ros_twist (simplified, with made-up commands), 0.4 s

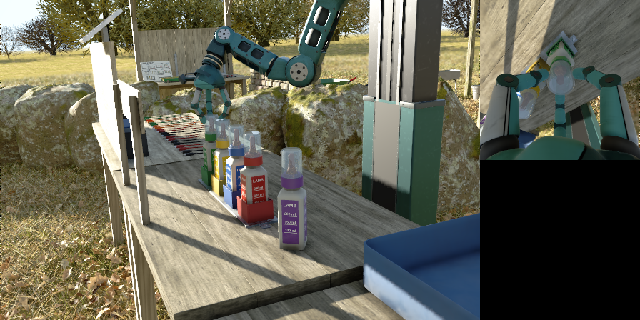R 403 -243 1015, 0 0 -100, -95 -32 0, 43, tips 0 -30 151, 28 16 152, -24 14 152. Base. Camera 827 1088 1250, -35 -90 -26, -93 37 -5

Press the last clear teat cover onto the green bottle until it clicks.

twist: {linear: {x: 0.000, y: -0.067, z: 0.181}, angular: {x: 0.00, y: 0.00, z: 0.00}}
gripper: {position: 0.070}
thumb: {thumb_x: 0.000, thumb_y: -0.031, thumb_z: 0.003}
index: {index_x: 0.027, index_y: 0.017, index_z: 0.001}
middle: {middle_x: -0.031, middle_y: 0.017, middle_z: 0.000}
cmd_vel: {linear: {x: 0.000, y: 0.000}, angular: {z: 0.000}}
